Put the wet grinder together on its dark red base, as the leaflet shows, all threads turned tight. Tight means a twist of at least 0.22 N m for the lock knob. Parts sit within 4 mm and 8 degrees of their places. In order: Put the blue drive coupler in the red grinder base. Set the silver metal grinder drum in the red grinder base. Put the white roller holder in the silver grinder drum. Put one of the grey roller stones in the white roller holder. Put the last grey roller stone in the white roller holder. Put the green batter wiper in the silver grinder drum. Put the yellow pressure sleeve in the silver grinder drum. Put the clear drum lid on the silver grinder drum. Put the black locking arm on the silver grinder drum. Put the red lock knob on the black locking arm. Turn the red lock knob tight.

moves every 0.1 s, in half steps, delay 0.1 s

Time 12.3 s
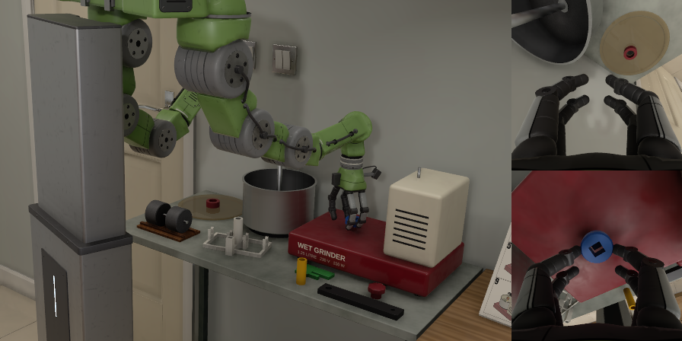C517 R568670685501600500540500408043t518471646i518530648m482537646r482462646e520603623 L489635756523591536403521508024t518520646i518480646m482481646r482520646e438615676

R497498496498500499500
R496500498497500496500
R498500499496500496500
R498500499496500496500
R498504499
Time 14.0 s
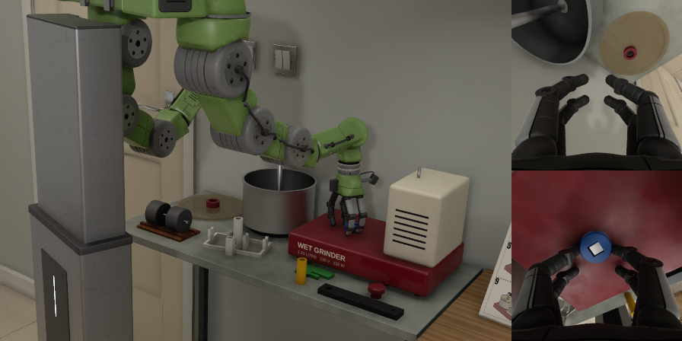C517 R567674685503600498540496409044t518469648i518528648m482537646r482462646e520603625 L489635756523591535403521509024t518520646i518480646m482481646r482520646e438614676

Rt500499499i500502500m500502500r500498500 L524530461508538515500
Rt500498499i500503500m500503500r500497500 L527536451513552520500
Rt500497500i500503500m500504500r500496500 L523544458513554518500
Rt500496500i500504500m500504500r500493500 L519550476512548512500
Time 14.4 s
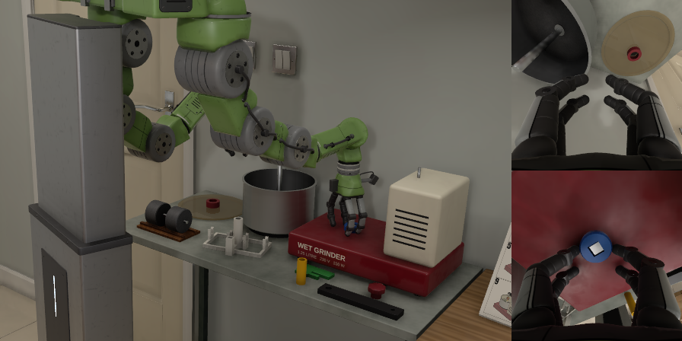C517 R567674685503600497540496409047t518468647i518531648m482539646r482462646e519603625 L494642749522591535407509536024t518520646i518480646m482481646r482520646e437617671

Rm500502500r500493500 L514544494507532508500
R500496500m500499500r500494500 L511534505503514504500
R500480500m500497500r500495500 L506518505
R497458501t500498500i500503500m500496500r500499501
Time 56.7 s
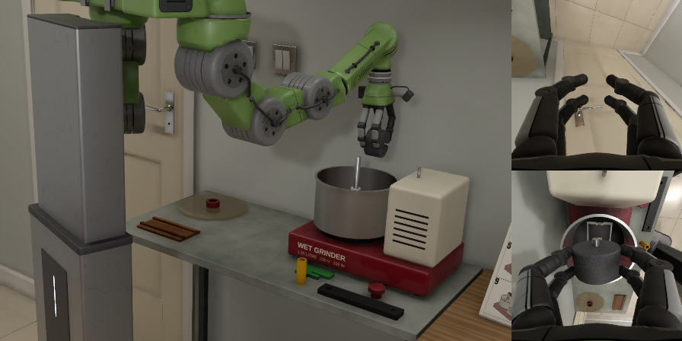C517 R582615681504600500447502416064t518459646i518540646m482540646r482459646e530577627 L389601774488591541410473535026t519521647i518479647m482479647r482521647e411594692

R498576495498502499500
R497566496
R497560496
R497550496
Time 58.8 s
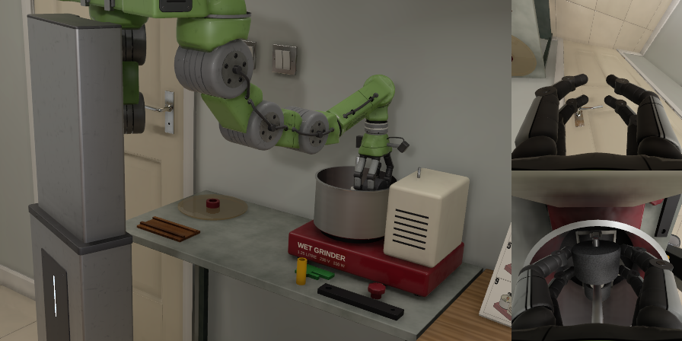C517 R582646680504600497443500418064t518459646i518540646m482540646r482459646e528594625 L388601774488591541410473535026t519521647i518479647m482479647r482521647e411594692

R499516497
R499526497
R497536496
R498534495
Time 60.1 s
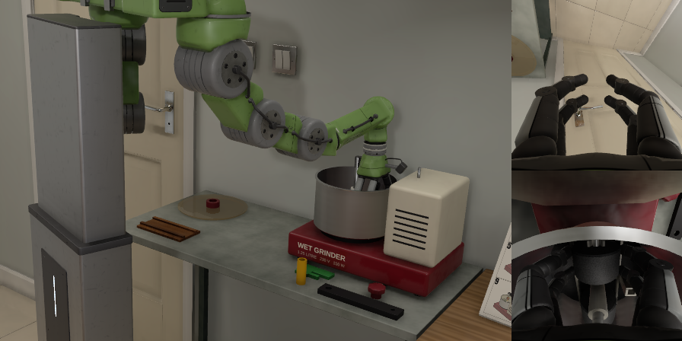C517 R583659680504600497442500419064t518459646i518540646m482540646r482459646e528598624 L388601774488591541410473535026t519521647i518479647m482479647r482521647e411594692

R497498496t500499500i500500501m500500501r500500501 L548502484500502500500
Rt500499500i500501500m500501500r500499500 L579504477500506500500
Rt500499500i500501500m500501500r500499500 L602506470500510500500
R501498498t500498500i500501500m500501500r500499500 L614508467501520498500
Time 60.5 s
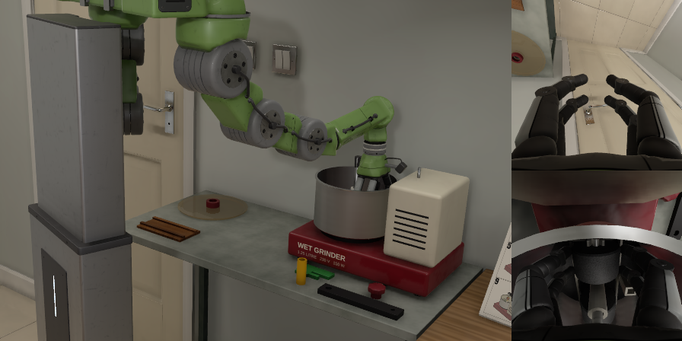C517 R582659680504600497442500419069t518457646i518542647m482542647r482457647e528598624 L402602770489590541411472537026t519521647i518479647m482479647r482521647e416596688

R501494498t500495500i500505500m500505500r500495500 L620508466499530497500
R499478497t500492500i500509500m500509500r500492500 L621508464499536497500
R499456497t500495500i500507500m500507500r500494500 L621510464499538497500
R499438497 L621510464499538497500
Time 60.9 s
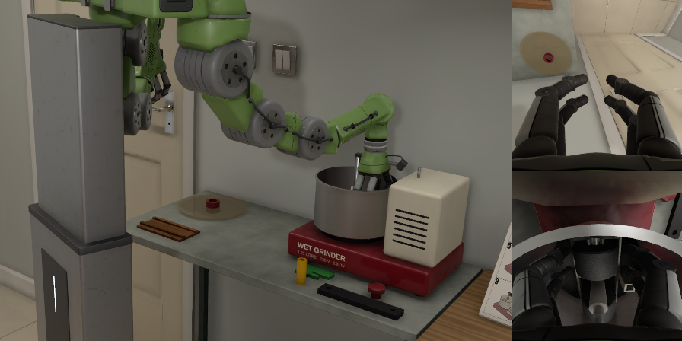C517 R583656680504600497442499419081t518451646i518548647m482548647r482451647e528597624 L429605763499590543422473556026t519521647i518479647m482479647r482521647e424599680

R499428497 L621510464498538495500
R499424497 L622510462498538495500
R498426495500502500500 L622510458499538497500
R492436485505508498500 L618508451499538497500
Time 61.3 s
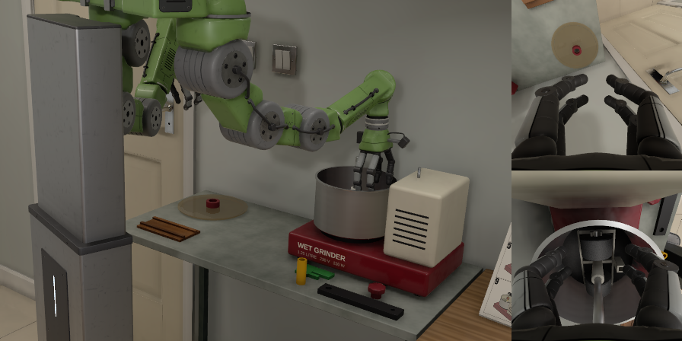C517 R583640680504600497442500419084t518450646i518550647m482550647r482450647e529593625 L456607755512591540440475576026t519521647i518479647m482479647r482521647e429602676

R484450470510520494500 L614508445498536495500
R473464446518542491500 L612508437498536495500
R462478428528564489500 L610508432497534496500
R455490420533576492500 L610508432497534496500
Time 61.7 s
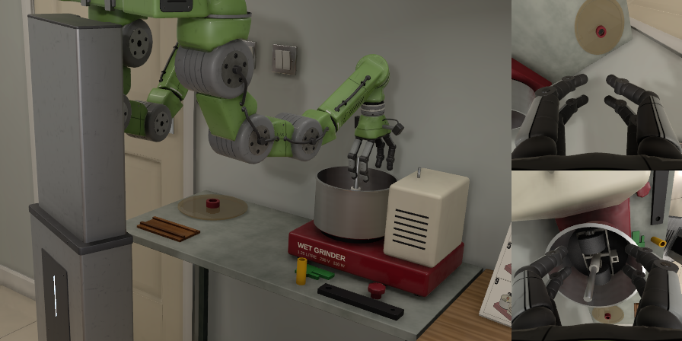C517 R579630672510599507425512435084t518450646i518550647m482550647r482450647e524597618 L481610743524591534462476589026t519521647i518479647m482479647r482521647e435604673

R454500421535580497500e438574418 L609508433498532495500
R451512427537580503500e466532456 L602510439497524496500e533502496
R447528431537580507500 L592508445497516496500
R434554445535578511500 L572504458
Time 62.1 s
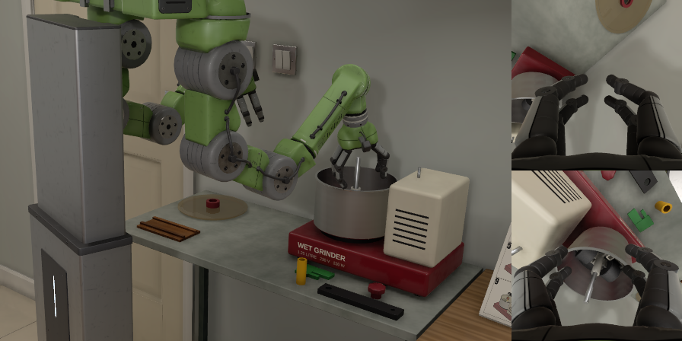C517 R569630657521595524403524494084t518450646i518550647m482550647r482450647e511613601 L504612729531591527480478596026t519521647i518479647m482479647r482521647e441605672

R426578461527574518500 L547502472
R428594489510564525500 L522500487501502498500
R435604510497552530500 L506500496
R446610518482542531500
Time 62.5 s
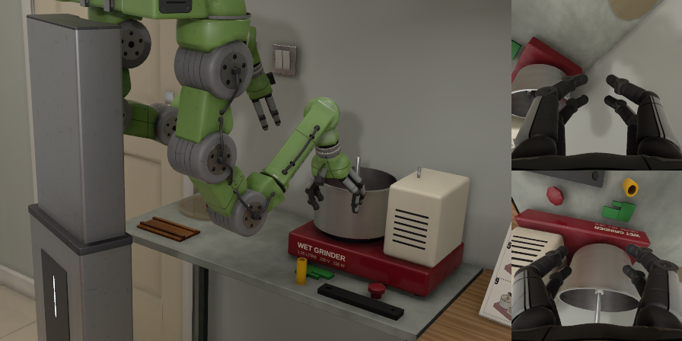C517 R554648651522594526412508546084t518450646i518550647m482550647r482450647e495628587 L513612724533591527482478596026t519521647i518479647m482479647r482521647e446605671

R456612516472532533500
R470608512472518529500
R481598506476506522500
R488574501487500513500
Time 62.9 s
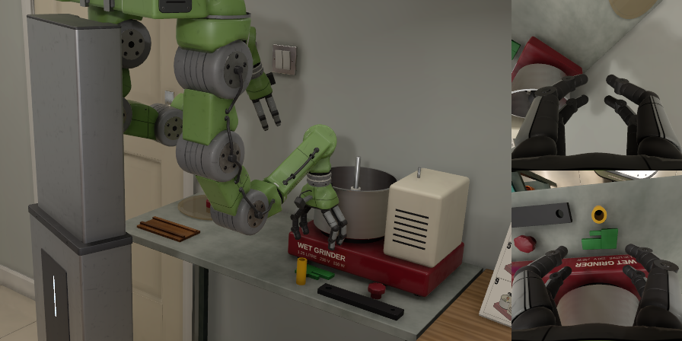C517 R545673654504600504422500563084t518450646i518550647m482550647r482450647e496630591 L514613725533591526482479596026t519521647i518479647m482479647r482521647e446605671

R494548499495498506500
R496522498
R498506499501498498500 L497498496
hold
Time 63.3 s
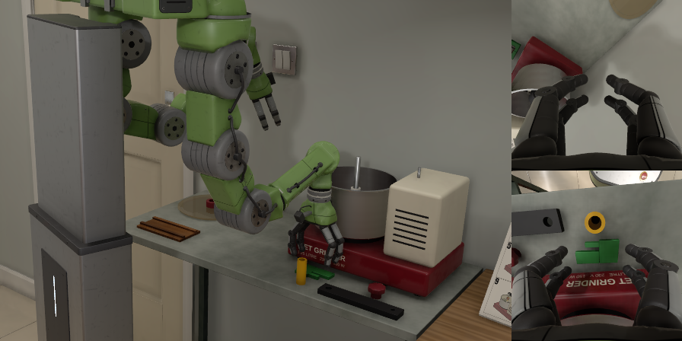C517 R544682654499600499422500562084t518450646i518550647m482550647r482450647e497630594 L514612724533591526482479596026t519521647i518479647m482479647r482521647e446605671

hold
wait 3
R500498500 L498500499
L496500500
hold
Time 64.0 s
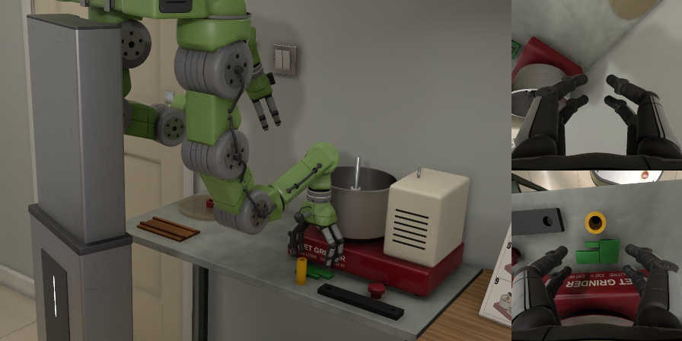C517 R544683654500600499421500562084t518450646i518550647m482550647r482450647e497630594 L514613724533591526482479596026t519521647i518479647m482479647r482521647e446605671

hold
L499498497
Rt500498500i500502500m500502500r500498500
R498502499t500492500i500508500m500507500r500492500
R498504499i500508500m500508500r500492500
R499506497
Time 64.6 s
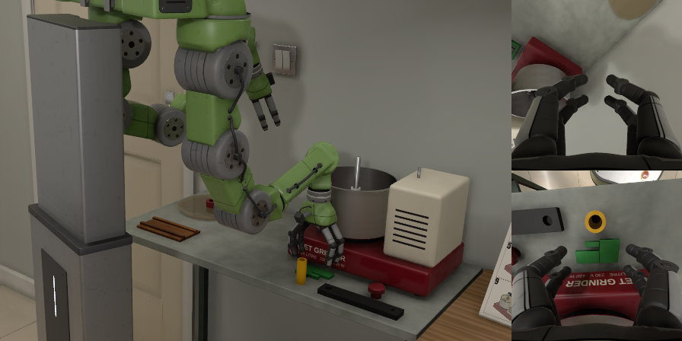C517 R544683654500600499421500562089t518447646i518552647m482552647r482448647e497630594 L513613725533591526482479596026t519521647i518479647m482479647r482521647e446605671

R499508497
R500518500
R500530500
R499534497
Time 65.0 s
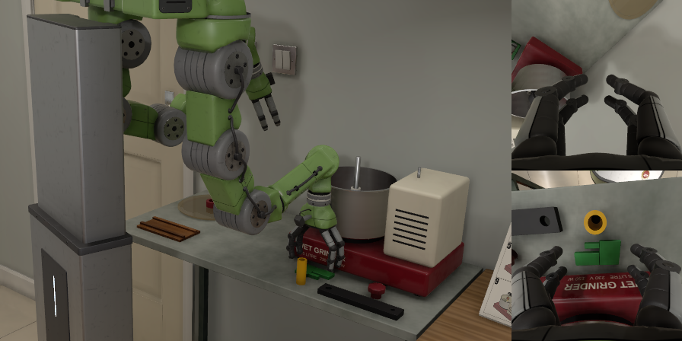C517 R544686654500600499421500562100t518442646i518558647m482558647r482442647e497631594 L513613725533591526482479596026t519521647i518479647m482479647r482521647e446605671

R499532497
R499526497
R498518499
hold
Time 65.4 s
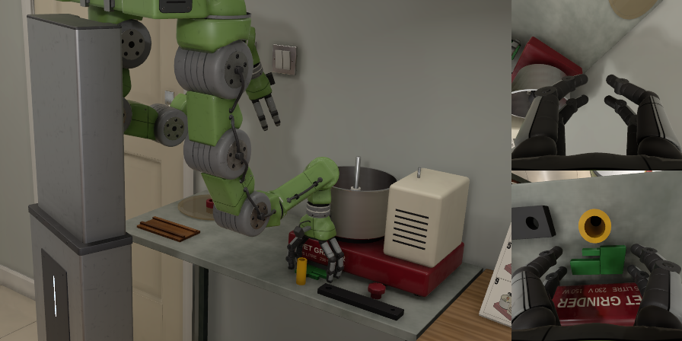C517 R544693654500600499421500562100t518442646i518558647m482558647r482442647e497632593 L513613725533591526482479596026t519521647i518479647m482479647r482521647e446605671

hold
R499502497
hold
Rm500491500r500509500
Rm500486500r500514500
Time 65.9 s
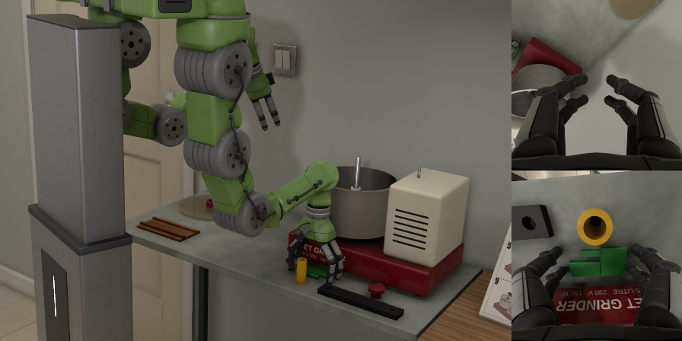C517 R544694654500600500421500562100t518442646i518558647m482558647r482442647e497632593 L513613725533591526482479596026t519521647i518479647m482479647r482521647e446605671

Rr500513500
Rm500495501r500504501
Rm500498501r500501501
Rm500500501r500500501
R499504497499500502500m500501500r500499500
Rm500503500r500498500
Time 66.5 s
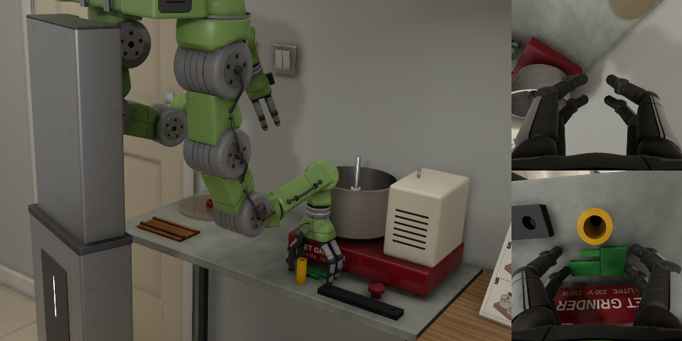C517 R544693654500600500421500562100t518442646i518558647m482552647r482449647e497632593 L513613725533591526482479596026t519521647i518479647m482479647r482521647e446605671

Rm500503500r500496500
Rr500495500
Rm500504499r500493499
R497504496m500506499r500492499
Rm500507499
Rm500505499r500497500
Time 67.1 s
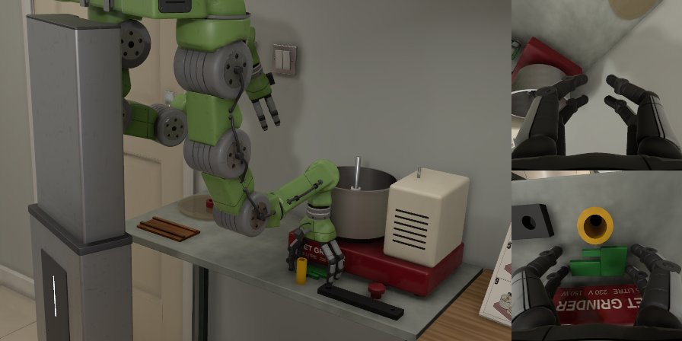C517 R544694654500600500421500562100t518442646i518558647m482555646r482444646e497632593 L513613725533591526482479596026t519521647i518479647m482479647r482521647e446605671

R497498496
R497496496r500500501
Rr500502500
R500496500
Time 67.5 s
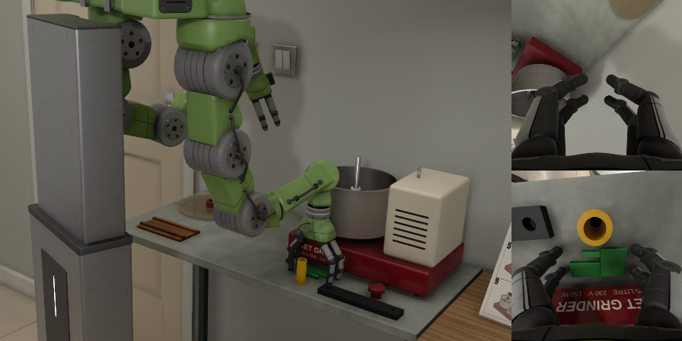C517 R544693654499600499421500562100t518442646i518558647m482560645r482441646e497632593 L513613725533591526482479596026t519521647i518479647m482479647r482521647e446605671

hold
hold
Rm500491501r500509500
Rm500486501r500511500
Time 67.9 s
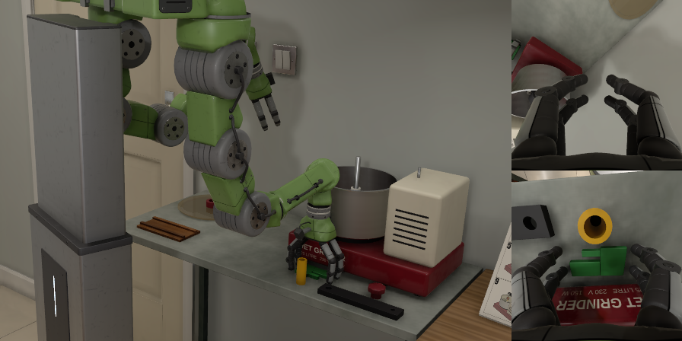C517 R544693654499600499421500562100t518442646i518558647m482560645r482444646e497632593 L513613725533591526482479596026t519521647i518479647m482479647r482521647e446605671

hold
Rm500491501
Rm500486501r500509501
Rm500484500r500513501
Rr500517501
Rr500520500
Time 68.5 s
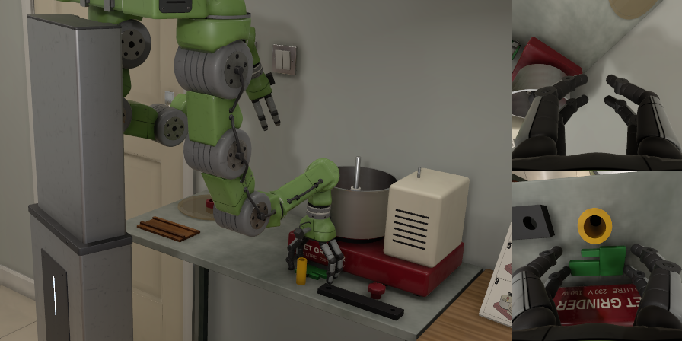C517 R544693654499600499421500562100t518442646i518558647m482550647r482449647e497632593 L513613725533591526482479596026t519521647i518479647m482479647r482521647e446605671

Rr500521499
hold
hold
R483500507
R468500515
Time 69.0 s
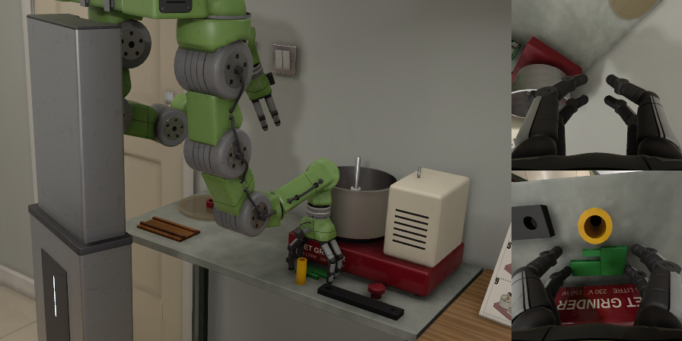C517 R544693654499600499421500562100t518442646i518558647m482552646r482451647e497632593 L513613725533591526482479596026t519521647i518479647m482479647r482521647e446605671

R456500521
R454500522
R453500523
R454500524
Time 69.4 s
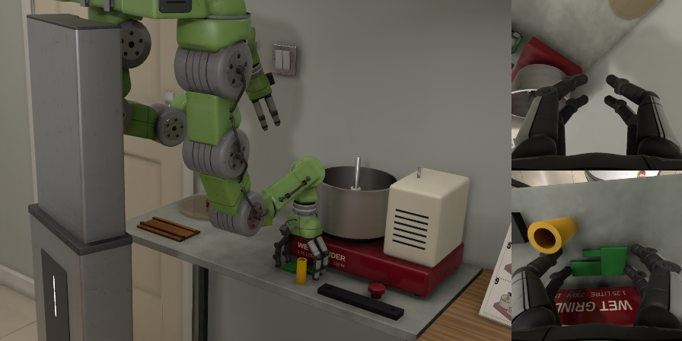C517 R535693659500600499421500562100t518442646i518558647m482552646r482451647e494632594 L513613725533591526482479596026t519521647i518479647m482479647r482521647e446605671

R454500524
R454500524
R454500524
R453500523
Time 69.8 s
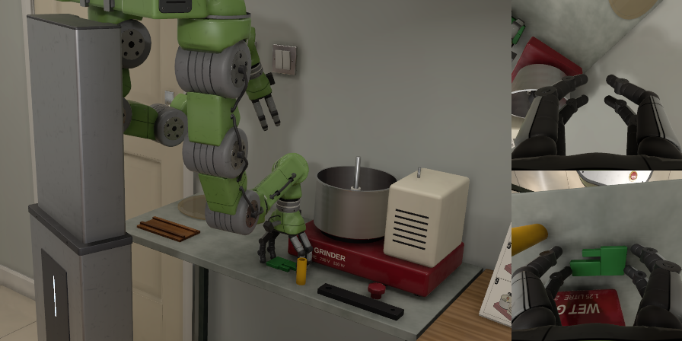C517 R525693665500600499421500562100t518442646i518558647m482552646r482451647e492632595 L513613725533591526482479596026t519521647i518479647m482479647r482521647e446605671

R453500523
R455500522
R459500520
R468500515
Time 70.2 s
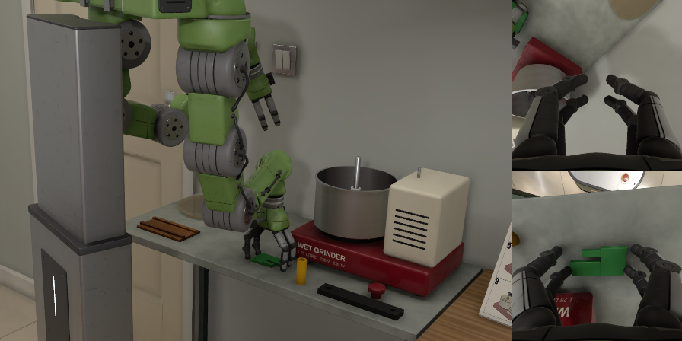C517 R515693670500600499421500562100t518442646i518558647m482552646r482451647e490632597 L513613725533591526482479596026t519521647i518479647m482479647r482521647e446605671

R480500508
hold
hold
hold
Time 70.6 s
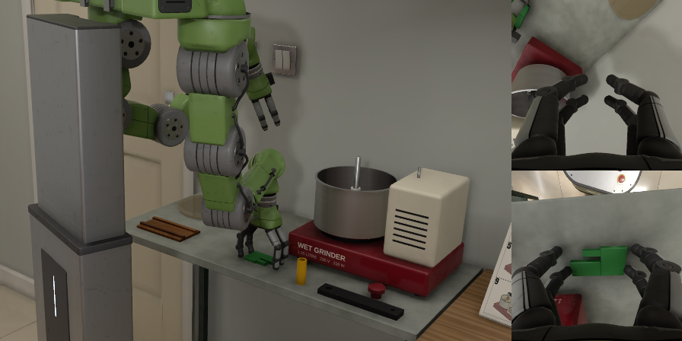C517 R511693672499600499421500562100t518442646i518558647m482552646r482451647e489631598 L513613725533591526482479596026t519521647i518479647m482479647r482521647e446605671

R501498498m500492500r500502500
Rm500499500r500499500
Rt500499500i500501500m500501500
Rt500498500i500502500m500502500r500499500
Rt500497500i500503500m500502500r500499500
Rt500496500i500504500m500503500r500498500
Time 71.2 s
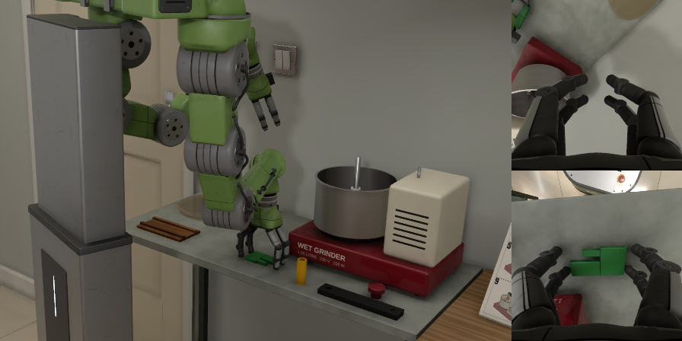C517 R511693672499600499421500562102t518441646i518559647m482554646r482449647e489631598 L513613725533591526482479596026t519521647i518479647m482479647r482521647e446605671

Rt500498500i500502500
R499494497t500501500i500499500m500505500r500494500
R499478497i500497500m500503500
R498458499501496498500t500502500
R500444500504476497500t500502500r500498500
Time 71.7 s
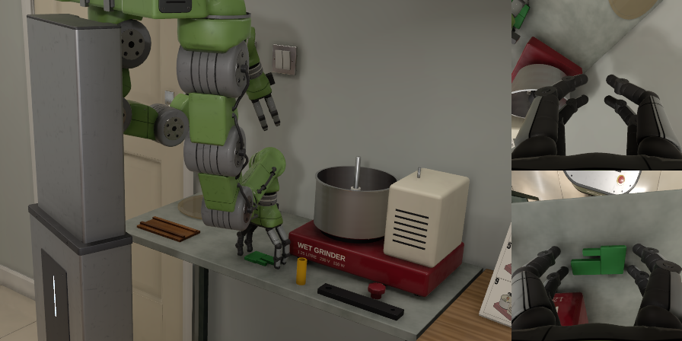C517 R511691672499600499421500562105t518440646i518560647m482558646r482444647e489631598 L513613725533591526482479596026t519521647i518479647m482479647r482521647e446605671

R497440496505452498500
R497446496506436496500
R496458496504432496500
R493474496502444496500
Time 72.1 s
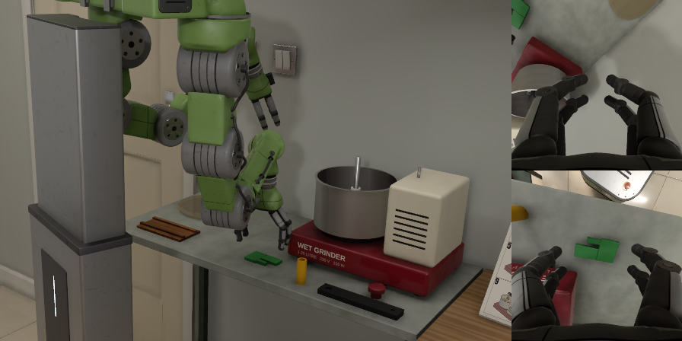C517 R511679672501600504406500534102t518441646i518559647m482558646r482442647e489630597 L513613725533591526482479596026t519521647i518479647m482479647r482521647e446605671

R491486496501456498500
R491496496501462498500
R489502495501464498500
R491504496499460497500
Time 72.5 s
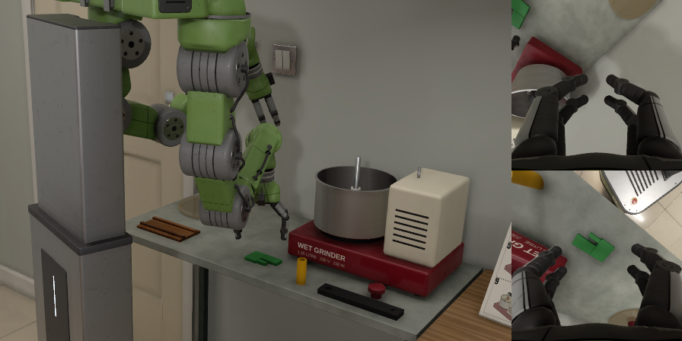C517 R509675671502600505400502497102t518441646i518559647m482558646r482442647e488630595 L513613725533591526482479596026t519521647i518479647m482479647r482521647e446605671

R493504496499458497500 L499498497
R498502499499458497500
R505498503498458499500
R509494504498458499500
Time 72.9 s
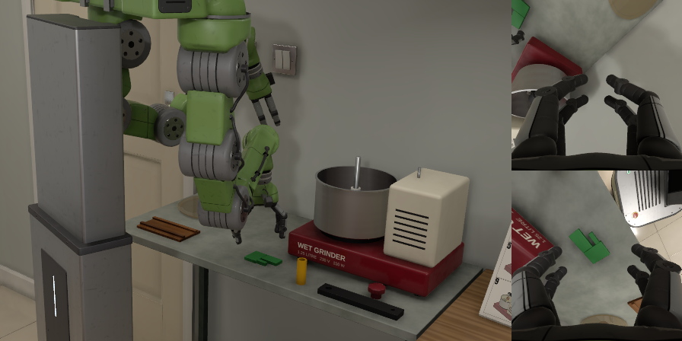C517 R508676671502600505406503466102t518441646i518559647m482558646r482442647e487630595 L513613725533591526482479596026t519521647i518479647m482479647r482521647e446605671

R511492505498458499500
R509496504498462499500
R507502504498466499500
R505510503496464500500
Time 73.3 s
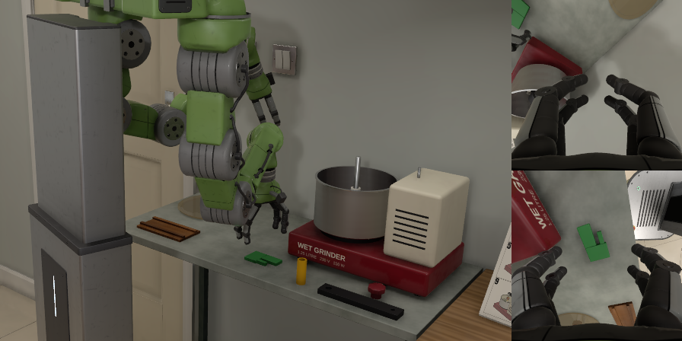C517 R510675672501600504421503439102t518441646i518559647m482558646r482442647e489628597 L513613725533591526482479596026t519521647i518479647m482479647r482521647e446605671

R506520501496464500500
R504530500497476501500
R503532499497490501500
R501522498
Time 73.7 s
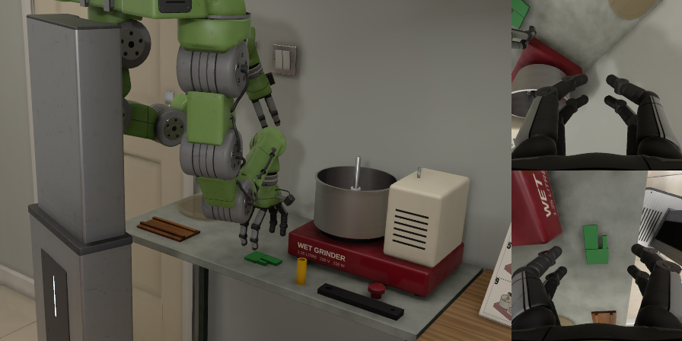C517 R512680673500600501438500421102t518441646i518559647m482558646r482442647e489628599 L513613725533591526482479596026t519521647i518479647m482479647r482521647e446605671

hold
R498500499
hold
hold
hold
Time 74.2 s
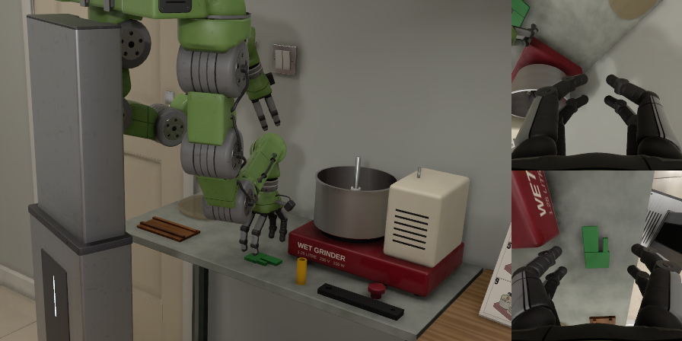C517 R512683673500600500439500421102t518441646i518559647m482558646r482442647e490628600 L513613725533591526482479596026t519521647i518479647m482479647r482521647e446605671

R501508498t500505500i500496500m500494500r500505500
R499518497
R499520497i500496500m500494500r500505500
R498518499t500502500i500495500m500494500r500505500
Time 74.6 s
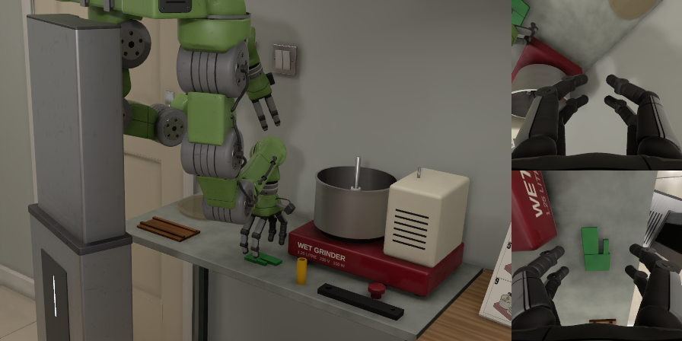C517 R512686673500600500439500421095t518445646i518556647m482553646r482446647e490628600 L513613725533591526482479596026t519521647i518479647m482479647r482521647e446605671

R499518497t500502500m500494500r500505500
R499518497t500502500i500495500m500494500r500505500
R499516497t500503500i500495500m500494500r500505500
R501514498t500504500i500495500m500494500r500505500
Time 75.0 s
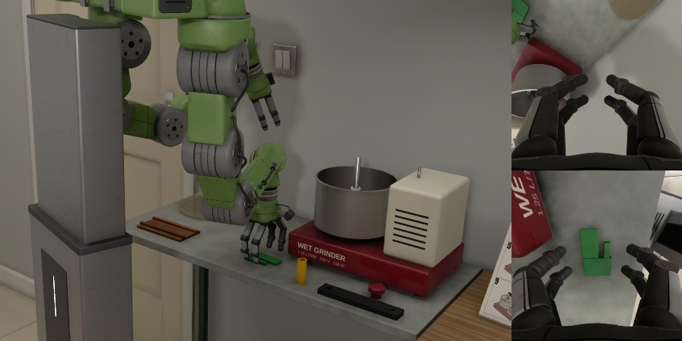C517 R512690673500600500439500421087t518448646i518551647m482547646r482451647e489629599 L513613725533591526482479596026t519521647i518479647m482479647r482521647e446605671

R500512500t500504500i500495500m500494500r500505500
R498512499t500504500i500495500m500495500r500505500
R499510497t500504500i500495500m500495500r500505500
R499508497t500504500i500495500m500495500r500505500
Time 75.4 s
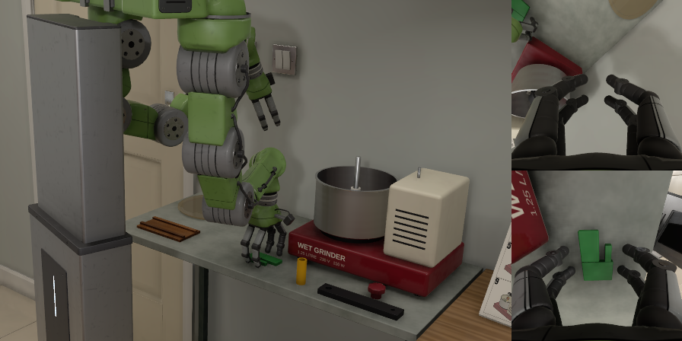C517 R512693673500600500439500421077t518453646i518545647m482541646r482457647e489629599 L513613725533591526482479596026t519521647i518479647m482479647r482521647e446605671

R499506497t500504500i500495500m500495500r500505500
R499506497t500505500i500495500m500495500r500505500
Rt500505500m500495500
Rt500505500m500495500r500505500
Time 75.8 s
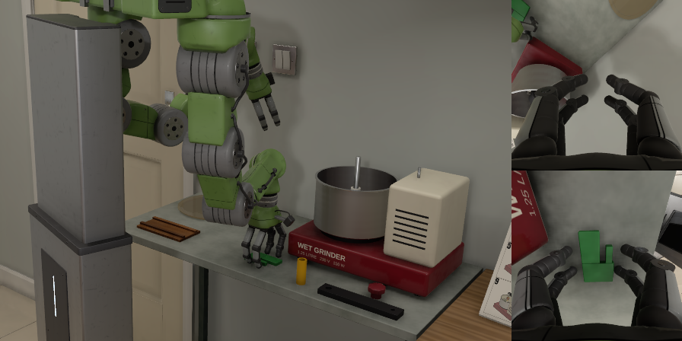C517 R512693674500600500439500421069t518458646i518543647m482535646r482459646e490629600 L513613725533591526482479596026t519521647i518479647m482479647r482521647e446605671

Rt500505500i500495500m500495500r500505500
Rt500505500m500495500
Rt500505500m500495500r500505500
Rt500505500i500495500
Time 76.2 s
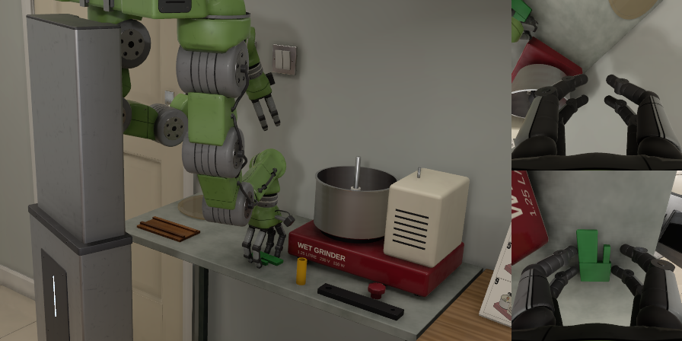C517 R512693674500600500439500421062t518464646i518542646m482530646r482460646e490629600 L513613725533591526482479596026t519521647i518479647m482479647r482521647e446605671

Rt500505500m500495500r500505500
Rt500499500i500495500m500501500r500505500
Ri500495500
Ri500495500m500501500r500505500
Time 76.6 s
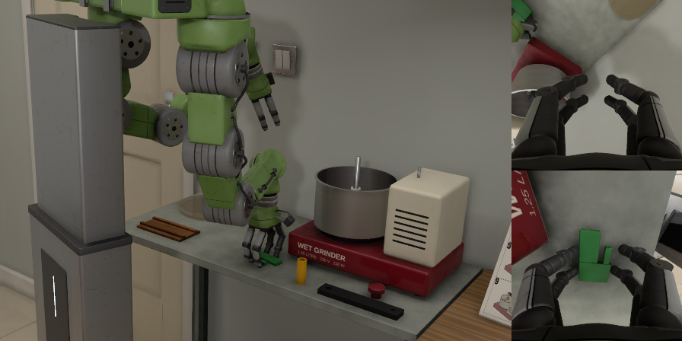C517 R512693674500600500439500421057t518466647i518540646m482529646r482462646e490629600 L513613725533591526482479596026t519521647i518479647m482479647r482521647e446605671

Rr500500501
hold
Ri500495500
Ri500495500
hold
